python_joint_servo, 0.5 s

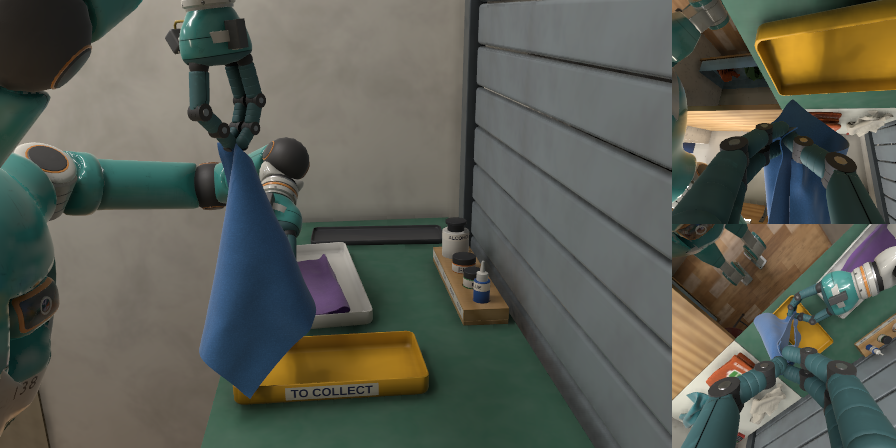R joints 162 54 -85 88 128 -104 25, 434 -52 340, 9 0 -100, 68 74 5, 0, tips 0 -5 143, 12 6 145, -12 5 145. L joints 87 59 -39 109 118 -67 -132, 447 -4 127, -22 -80 -56, 97 -26 0, 0, tips 0 7 146, 12 -3 148, -12 -5 147. Torso joints 341. Base. Camera 497 -819 477, 7 95 -31, 100 -8 -3
right.servo_j([2.835, 0.939, -1.481, 1.531, 2.227, -1.818, 0.435])
right.gripper.move(0.000)
right.move_thumb(0.000, -0.005, 0.143)
right.move_index(0.012, 0.006, 0.145)
right.move_middle(-0.012, 0.005, 0.145)
left.servo_j([1.524, 1.021, -0.682, 1.904, 2.056, -1.162, -2.300])
left.gripper.move(0.000)
left.move_thumb(0.000, 0.007, 0.146)
left.move_index(0.012, -0.003, 0.148)
left.move_middle(-0.012, -0.005, 0.147)
torso.move(0.341)
base.move(0.000, 0.000, 0.000)

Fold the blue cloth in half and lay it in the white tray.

right.servo_j([2.823, 0.950, -1.474, 1.532, 2.245, -1.781, 0.483])
right.move_thumb(0.000, 0.004, 0.138)
right.move_index(0.012, -0.003, 0.141)
right.move_middle(-0.012, -0.003, 0.141)
left.servo_j([1.537, 1.083, -0.661, 1.927, 2.065, -1.206, -2.266])
left.move_thumb(0.000, -0.011, 0.137)
left.move_index(0.012, 0.012, 0.140)
left.move_middle(-0.012, 0.008, 0.141)
